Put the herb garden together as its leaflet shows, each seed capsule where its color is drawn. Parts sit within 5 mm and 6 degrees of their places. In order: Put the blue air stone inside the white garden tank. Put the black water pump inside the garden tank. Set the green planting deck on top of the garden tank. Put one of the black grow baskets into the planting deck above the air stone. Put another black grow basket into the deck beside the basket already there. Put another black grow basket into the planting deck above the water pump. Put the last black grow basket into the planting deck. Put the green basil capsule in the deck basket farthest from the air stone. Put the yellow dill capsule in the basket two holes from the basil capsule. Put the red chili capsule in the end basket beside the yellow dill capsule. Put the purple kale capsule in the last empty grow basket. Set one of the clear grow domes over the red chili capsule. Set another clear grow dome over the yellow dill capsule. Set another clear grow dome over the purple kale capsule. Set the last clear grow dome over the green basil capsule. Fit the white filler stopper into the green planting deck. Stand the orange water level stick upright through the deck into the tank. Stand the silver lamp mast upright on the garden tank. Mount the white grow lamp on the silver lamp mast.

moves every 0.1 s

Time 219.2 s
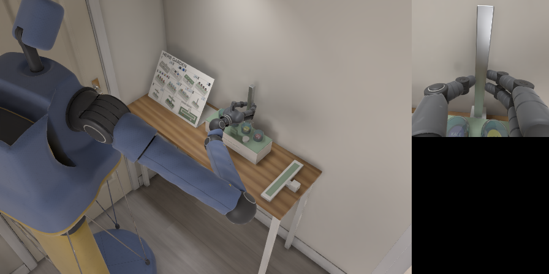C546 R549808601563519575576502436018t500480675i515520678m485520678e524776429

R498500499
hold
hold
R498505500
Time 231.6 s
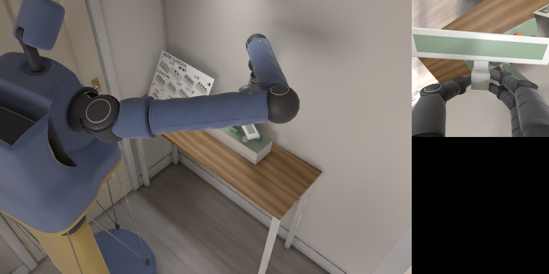C546 R554782572509600504469499595031t500472676i515526678m485526677e549677462

R481475547501485500500e492470544
R482476549500484500500e492479545
R484478550500484499500e492485545
R485481551501483499500e491488545
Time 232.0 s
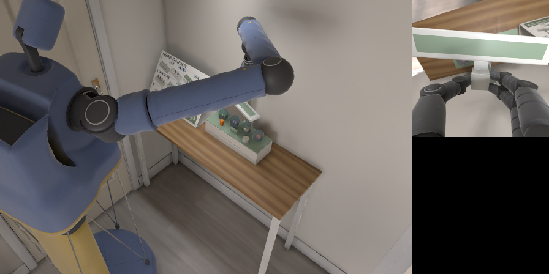C546 R548773592508599506449500586031t500472676i515526678m485526677e546666481

R488487548501483499500e490490542
R491494541501485499500e491495537
R494500530501488499500e494500526
R497503516501492499500e497503515
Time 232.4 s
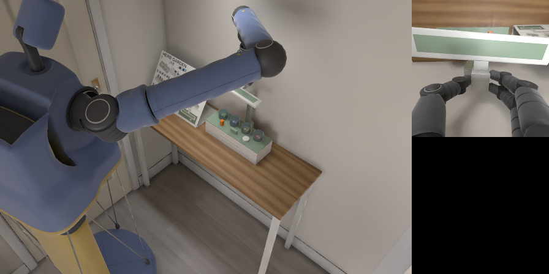C546 R545771610508599508431500573031t500472676i515526678m485526677e542662496

R498503504501496500500
R498501500501498500500
hold
hold
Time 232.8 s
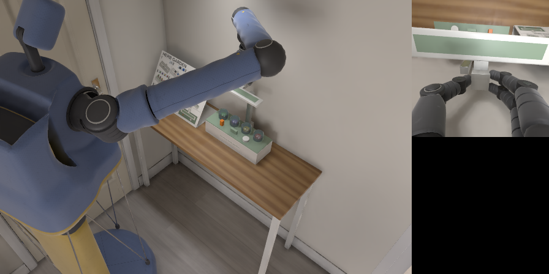C546 R545773612508599509428499569031t500472676i515526678m485526677e542663497

hold
hold
hold
hold
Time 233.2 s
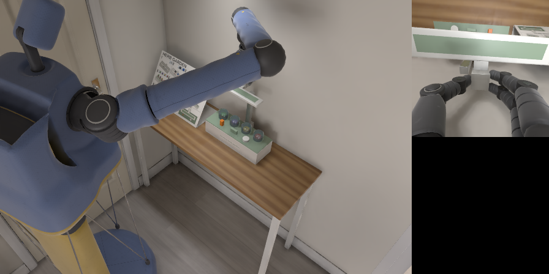C546 R545773612508599509428499570031t500472676i515526678m485526677e542663497

hold
hold
hold
R503499495499500501500
R508500490498500502500
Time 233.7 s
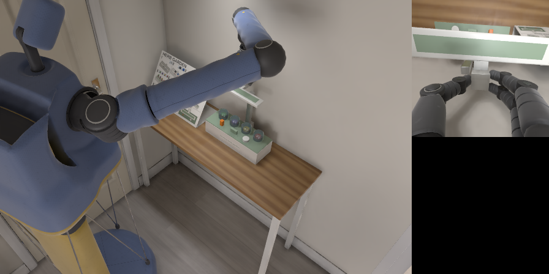C546 R546773611508599509428499570031t500472676i515526678m485526677e542663497

R513502484498499502500
R514503483498499503500
R513505486
R510505491499500501500
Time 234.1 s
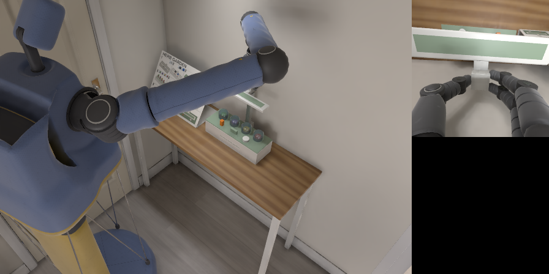C546 R552776604504600507428498569031t500472676i515526678m485526677e544666492

R506505496
R502503500499500500500
R501503501e499501506
R500503500e500502504
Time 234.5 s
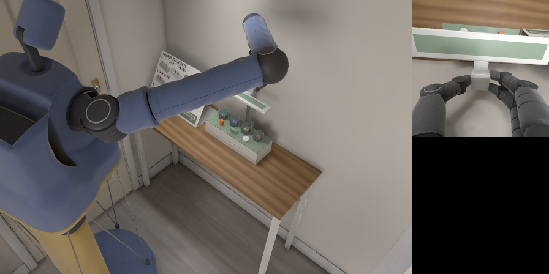C546 R554778604504600506428499569031t500472676i515526678m485526677e544667492

R499505499e501505502
R498505498t500530487i500476490m500475491e501506503
R498503498e500504503
Re500502503
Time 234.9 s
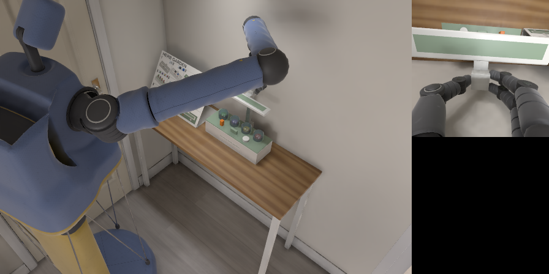C546 R554781604504600506428499569031t500472676i515526678m485526677e545668492

R497498500
hold
hold
hold
R499502499
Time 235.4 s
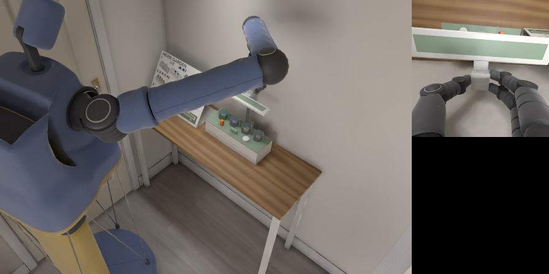C546 R553781604504600506428499569031t500472676i515526678m485526677e545668493

R499506499
R498510499
R498509500
R498508500
